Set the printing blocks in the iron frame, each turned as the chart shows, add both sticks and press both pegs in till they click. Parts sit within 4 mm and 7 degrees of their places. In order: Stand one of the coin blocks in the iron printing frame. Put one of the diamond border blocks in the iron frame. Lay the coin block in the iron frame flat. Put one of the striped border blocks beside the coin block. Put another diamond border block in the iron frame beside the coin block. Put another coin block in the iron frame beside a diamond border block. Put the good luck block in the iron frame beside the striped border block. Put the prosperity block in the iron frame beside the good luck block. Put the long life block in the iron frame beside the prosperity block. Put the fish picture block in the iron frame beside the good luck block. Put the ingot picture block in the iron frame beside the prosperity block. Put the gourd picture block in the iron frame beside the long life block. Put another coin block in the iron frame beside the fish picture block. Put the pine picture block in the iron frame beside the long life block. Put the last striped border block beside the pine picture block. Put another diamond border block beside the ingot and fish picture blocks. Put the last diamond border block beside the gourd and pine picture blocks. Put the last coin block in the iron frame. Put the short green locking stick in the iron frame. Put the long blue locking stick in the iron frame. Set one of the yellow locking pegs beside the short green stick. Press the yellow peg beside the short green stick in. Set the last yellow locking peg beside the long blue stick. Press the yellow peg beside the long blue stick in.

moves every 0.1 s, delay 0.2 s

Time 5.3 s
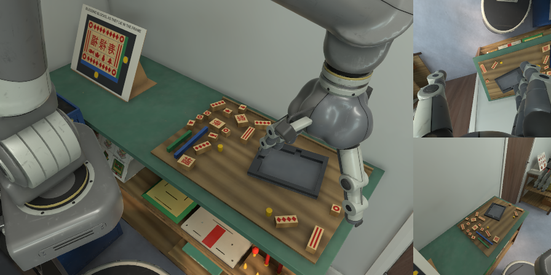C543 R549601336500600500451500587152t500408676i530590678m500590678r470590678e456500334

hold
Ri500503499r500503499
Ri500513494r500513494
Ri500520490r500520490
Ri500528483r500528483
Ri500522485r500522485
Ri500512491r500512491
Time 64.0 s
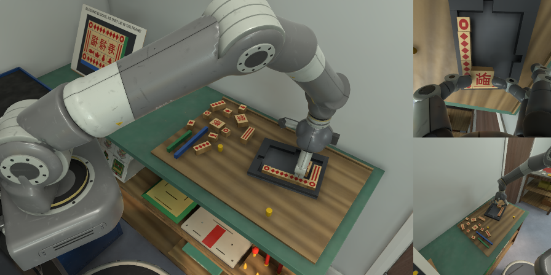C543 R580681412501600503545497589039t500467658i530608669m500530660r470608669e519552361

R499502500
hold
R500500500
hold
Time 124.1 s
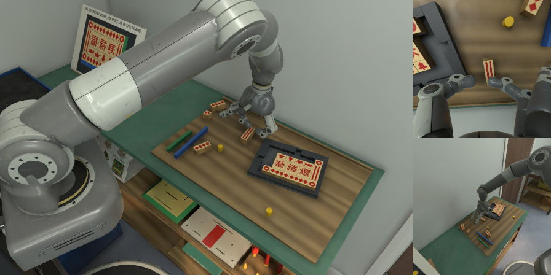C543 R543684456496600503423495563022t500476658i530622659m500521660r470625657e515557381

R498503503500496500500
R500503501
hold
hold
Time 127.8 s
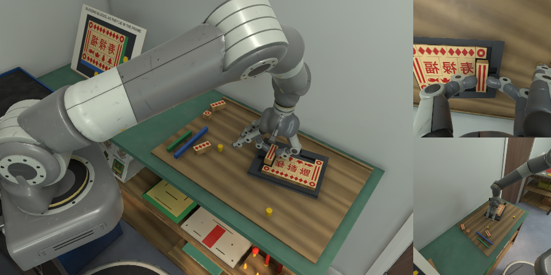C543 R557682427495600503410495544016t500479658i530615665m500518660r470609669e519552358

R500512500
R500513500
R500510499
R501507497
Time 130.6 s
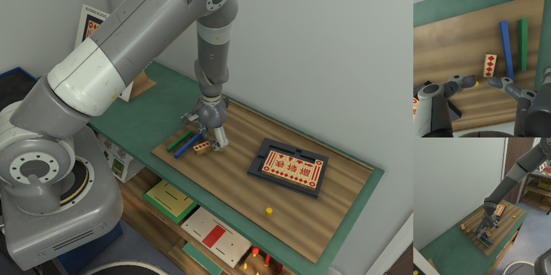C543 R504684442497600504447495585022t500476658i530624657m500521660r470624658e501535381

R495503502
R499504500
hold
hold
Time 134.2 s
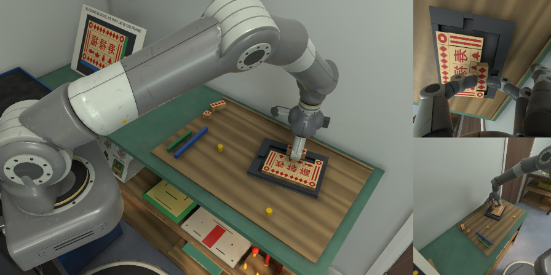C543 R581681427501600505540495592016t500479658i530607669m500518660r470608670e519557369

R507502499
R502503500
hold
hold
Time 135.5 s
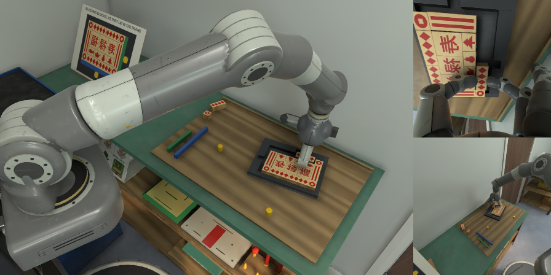C543 R585688426502600504544495590016t500479658i530607669m500518660r470608670e521563370

R500499500t500498500m500503500
Rt500497500
Rt500498500i500508495r500507495
Ri500512492r500512491
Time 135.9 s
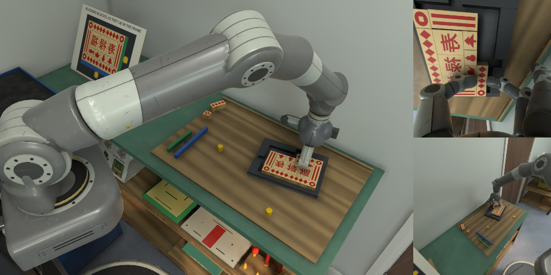C543 R585688426502600505544495590019t500478658i530607669m500520660r470608670e521563370

R500499500i500512491m500501500r500513490
R500494500i500510492r500510492
R498489501r500506495
R492491505500498500500i500504497
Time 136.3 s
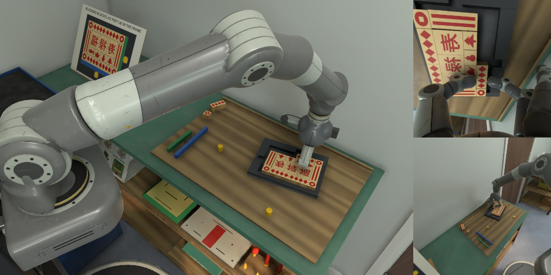C543 R585687426502600504544495590022t500476658i530619662m500521660r470620661e521562370

R485495512500495500500i500502498r500502498
R474495523500491500500
R464494533500487500500
R459495539500486500500e491490515
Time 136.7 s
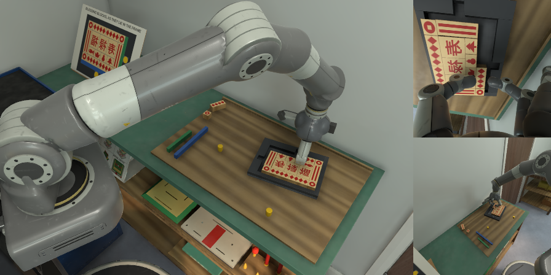C543 R580684429502600505539495592022t500476658i530624658m500521660r470624658e518558372

R459496541500485500500
R460497541500485501500
R460497542500485501500
R460498544500485500500
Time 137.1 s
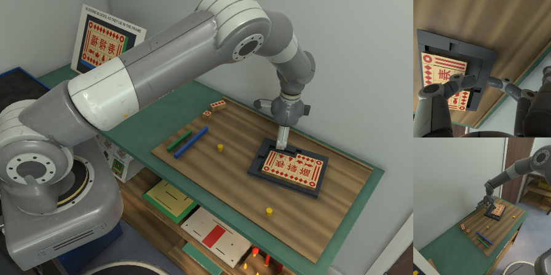C543 R562682447501600505517495598022t500476658i530624657m500522660r470624657e514554380

R462499543500486500500
R463501543500485500500
R463502544500485500500
R463503546500486500500
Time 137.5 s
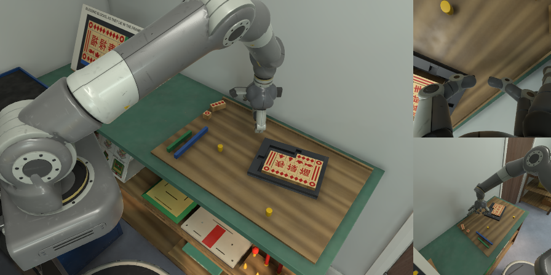C543 R545681466500600505494495600022t500476658i530624657m500522660r470624657e508555392

R464503546500486500500e488516528
R466504544501486500500
R469505541501486500500
R474505536500488500500
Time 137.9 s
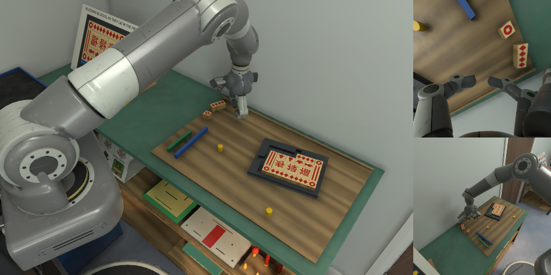C543 R528683486498600504472495596022t500476658i530624657m500522660r470624657e502562405

R479504529500491500500
R487503519501495500500
R493502511501497500500
R497502505
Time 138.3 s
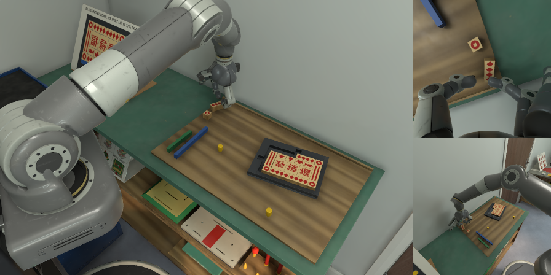C543 R517685501497600504457495590022t500476658i530624657m500522660r470624657e496569414

R499503502
R500502500
hold
hold
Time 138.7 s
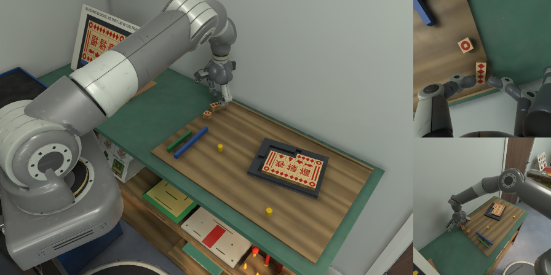C543 R516686503497600504455495589022t500476658i530624657m500522660r470624657e496570415

R500507499
R500513499
R500513500
R501508500t500504500m500496500
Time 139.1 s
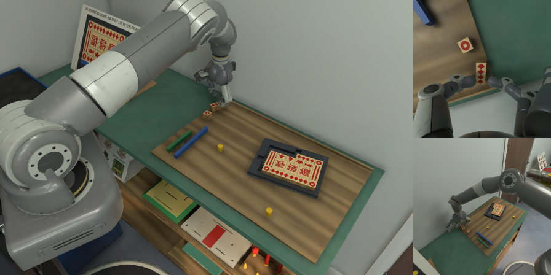C543 R516688502497600504455495589022t500476658i530624657m500522660r470624657e496572415

R500505500t500505500m500495500
Rm500495500
R500500500t500501500m500499500
Rt500500499i500498502m500497498r500498502
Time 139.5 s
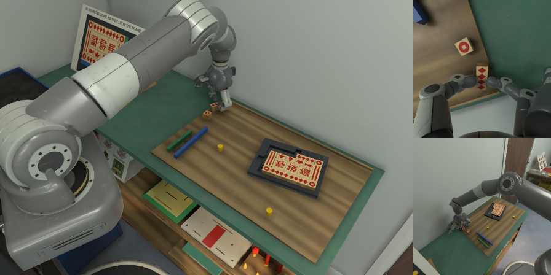C543 R516691503497600505455495589017t500479658i530624657m500519660r470624657e496574416

Rt500501498i500496504r500494505
Rt500502499i500494505m500496499r500493506
Ri500492506r500492506
R500496500i500492506r500492506
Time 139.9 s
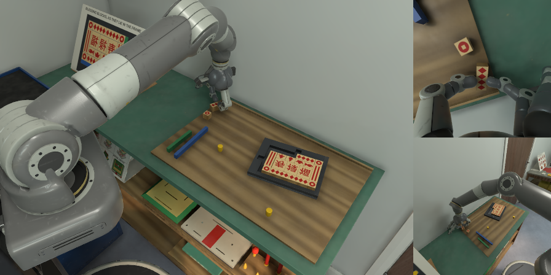C543 R516691503497600505455495589016t500478658i530621660m500518660r470620661e496574416

R500491500i500493505r500492505
R500484500i500494504m500497498r500494504
R501480498i500494504r500495503
R505480492500502500500
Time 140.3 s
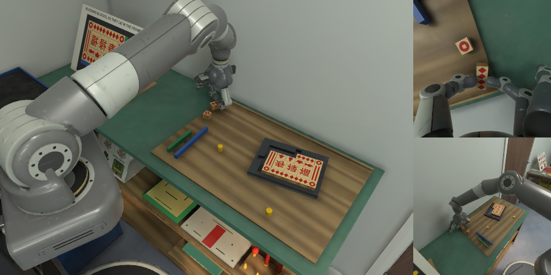C543 R516687503497600505455495589016t500479658i530612666m500518660r470611667e496571415

R510484484500505500500
R519490471500510500500
R527495460500514500500e517481472
R532497455500516501500e518483469
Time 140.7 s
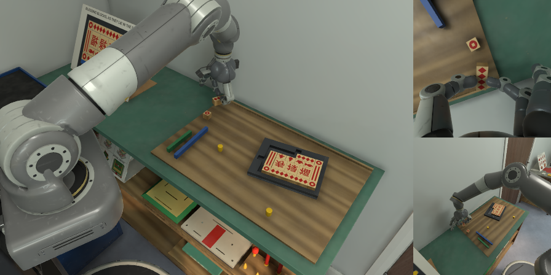C543 R521681495498600505463495593016t500479658i530608669m500518660r470608669e499562409

R533498453500517501500e517485469
R534498454499517500500
R535499455499517500500
R536500456499517500500
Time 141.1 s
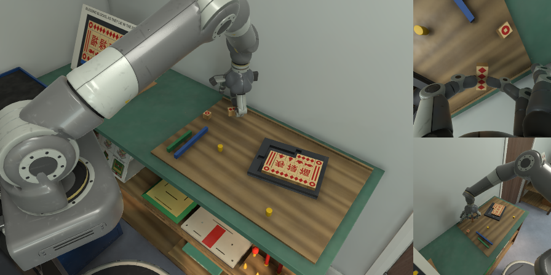C543 R536680475500600506488494599016t500479658i530608669m500518660r470608669e506555395

R536500456499517500500
R536501457500517501500
R537501457500516500500
R536501458500516500500
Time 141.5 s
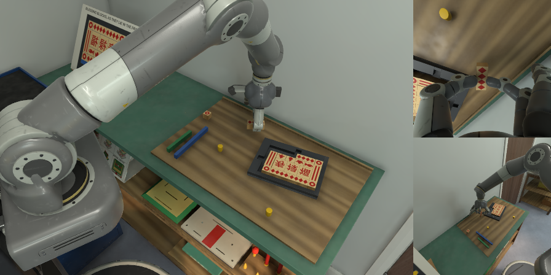C543 R552680456500600505514495599016t500479658i530608669m500518660r470608669e511552384

R534502461500516500500e510502477
R529502467500513500500
R523502473499510500500
R515501482499507499500
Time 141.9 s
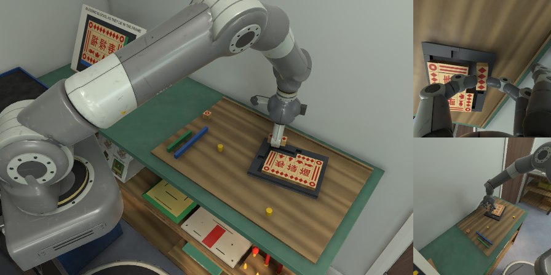C543 R567681439502600505537495593016t500479658i530608669m500518660r470608669e515552374

R508501490500504499500
R504502495
R501503498
hold
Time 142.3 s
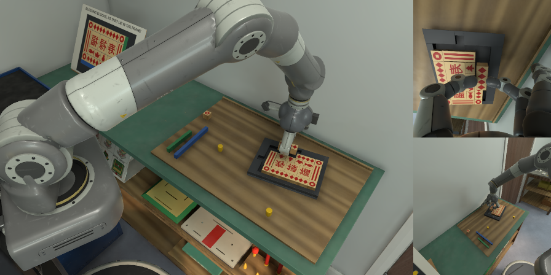C543 R572681433503600505544494590016t500479658i530608669m500518660r470608669e516553372

R499501501
hold
hold
R500506500
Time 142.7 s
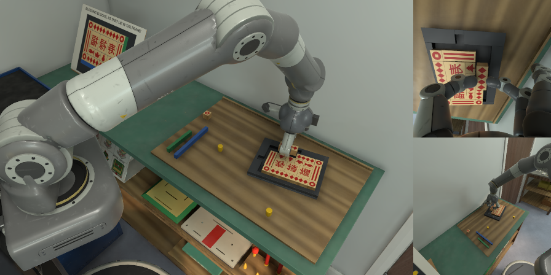C543 R572682433503600505543495590016t500479658i530608669m500518660r470608669e516553372

R499512500500501500500
R499513500
R501510500500500500500
R501506498
